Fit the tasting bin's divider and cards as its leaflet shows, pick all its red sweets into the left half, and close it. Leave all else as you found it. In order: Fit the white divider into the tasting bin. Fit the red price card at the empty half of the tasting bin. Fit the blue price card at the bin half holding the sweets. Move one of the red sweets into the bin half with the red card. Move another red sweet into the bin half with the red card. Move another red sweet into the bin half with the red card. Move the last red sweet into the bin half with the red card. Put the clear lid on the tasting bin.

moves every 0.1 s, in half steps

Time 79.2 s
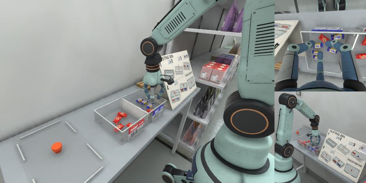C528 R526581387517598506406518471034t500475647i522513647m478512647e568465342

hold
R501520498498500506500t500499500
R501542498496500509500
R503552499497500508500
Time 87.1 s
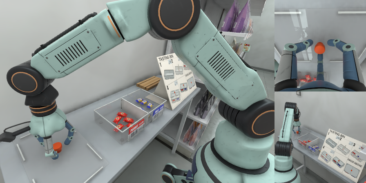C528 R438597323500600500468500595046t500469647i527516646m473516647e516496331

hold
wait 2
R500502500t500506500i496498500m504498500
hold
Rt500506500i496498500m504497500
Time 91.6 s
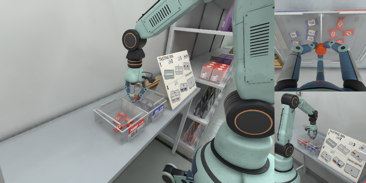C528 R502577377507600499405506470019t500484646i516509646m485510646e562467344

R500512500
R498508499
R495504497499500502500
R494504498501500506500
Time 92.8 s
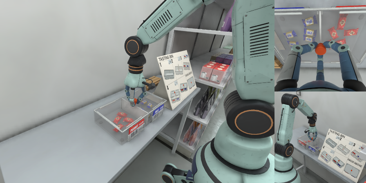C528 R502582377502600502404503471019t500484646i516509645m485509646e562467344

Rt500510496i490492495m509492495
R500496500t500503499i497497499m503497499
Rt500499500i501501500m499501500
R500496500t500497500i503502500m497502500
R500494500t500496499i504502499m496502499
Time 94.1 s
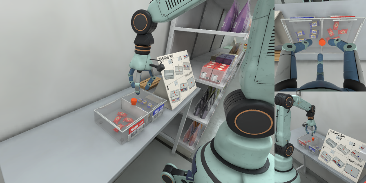C528 R507563375501600502404502471051t500467646i529517646m471517646e578462336

R579440456
R579446456
R574450460
R556462469
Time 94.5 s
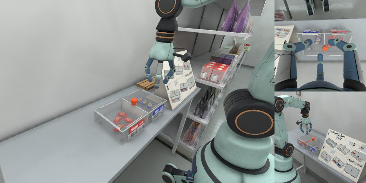C528 R525548364501600503404502471051t500467646i529516646m471517646e599462325

R535476480
R517488489
hold
hold
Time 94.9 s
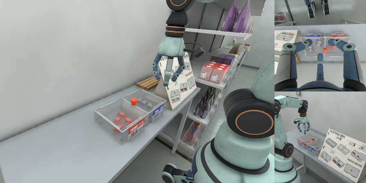C528 R530545361502600502404502471051t500467646i529516646m471517646e605463322

hold
hold
hold
hold
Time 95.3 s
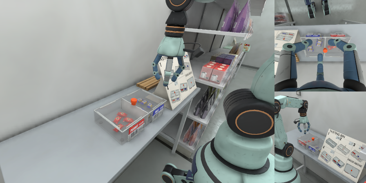C528 R530545361502600502404502471051t500467646i529516646m471517646e604463322

hold
hold
hold
hold
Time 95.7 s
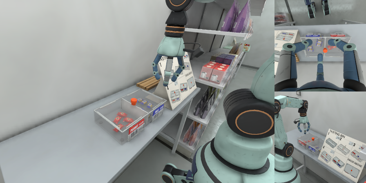C528 R530545361502600502404502471051t500467646i529516646m471517646e604463322

done
